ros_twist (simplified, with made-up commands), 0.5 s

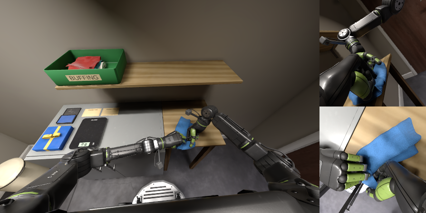R 338 -200 831, -76 31 -57, 62 11 -78, 10, tips 15 29 124, 15 66 125, 7 43 74, -10 40 66, -21 39 59. L 352 -171 821, 16 -66 -73, -15 72 -68, 0, tips 21 -44 80, 17 -49 125, 6 -43 74, -10 -40 66, -22 -38 60. Base. Camera 101 -8 1441, 67 -5 -74, -8 -100 0

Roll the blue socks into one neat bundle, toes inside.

right_twist: {linear: {x: 0.036, y: -0.012, z: 0.008}, angular: {x: 0.00, y: -0.07, z: 0.00}}
right_gripper: {position: 0.012}
right_thumb: {thumb_x: 0.000, thumb_y: -0.005, thumb_z: 0.000}
right_index: {index_x: 0.001, index_y: 0.002, index_z: 0.002}
right_middle: {middle_x: 0.000, middle_y: 0.000, middle_z: 0.001}
right_ring: {ring_x: 0.000, ring_y: 0.000, ring_z: 0.002}
right_little: {little_x: -0.001, little_y: 0.000, little_z: 0.001}
left_twist: {linear: {x: 0.000, y: 0.000, z: 0.000}, angular: {x: 0.00, y: 0.00, z: 0.00}}
left_gripper: {position: 0.000}
left_thumb: {thumb_x: 0.000, thumb_y: 0.000, thumb_z: 0.000}
left_index: {index_x: 0.000, index_y: 0.002, index_z: -0.002}
left_middle: {middle_x: 0.000, middle_y: 0.000, middle_z: 0.000}
left_ring: {ring_x: 0.000, ring_y: 0.000, ring_z: 0.000}
left_little: {little_x: 0.000, little_y: 0.000, little_z: 0.000}
cmd_vel: {linear: {x: 0.000, y: 0.000}, angular: {z: 0.000}}
